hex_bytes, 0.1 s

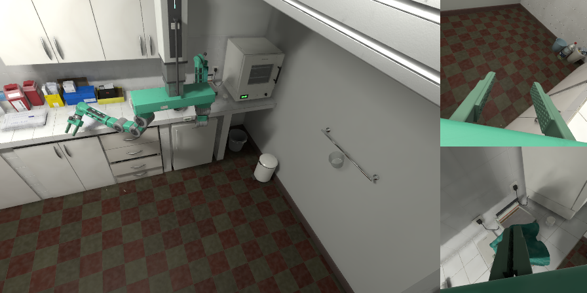R -41 997 2053, 17 54 82, 98 0 -20, 3. L -1100 1378 1322, -30 61 -73, -92 0 39, 63. Base. Camera 1512, 9 72 69, 99 -12 0

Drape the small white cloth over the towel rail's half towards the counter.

800800800800800800FFF80080080080080080065386A6E372E
